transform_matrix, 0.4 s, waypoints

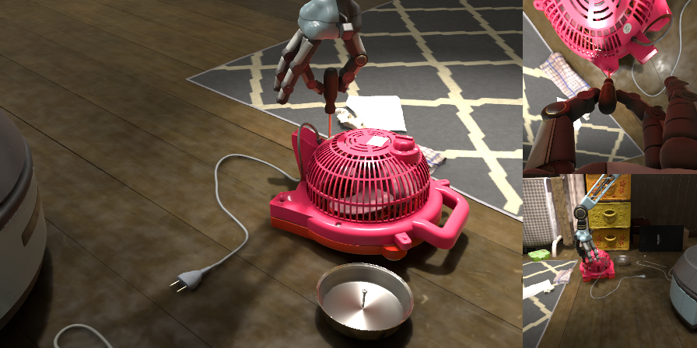R 837 261 219, 5 1 -100, -100 -4 -6, 19, tips 0 -26 175, 30 100 175, 0 17 176, -30 94 176. Camera 544 -824 707, 12 84 -53, 99 -14 1
matrix: 0.037 -0.998 0.055 0.837 -0.999 -0.037 0.006 0.261 -0.004 -0.055 -0.998 0.219; gripper: 0.019; thumb: 0.000 -0.026 0.175; index: 0.030 0.100 0.175; middle: 0.000 0.017 0.176; ring: -0.030 0.094 0.176

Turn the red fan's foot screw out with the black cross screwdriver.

matrix: 0.173 -0.984 0.052 0.837 -0.985 -0.172 0.013 0.260 -0.003 -0.053 -0.999 0.217; gripper: 0.004; thumb: 0.000 -0.011 0.170; index: 0.030 0.099 0.175; middle: 0.000 -0.006 0.167
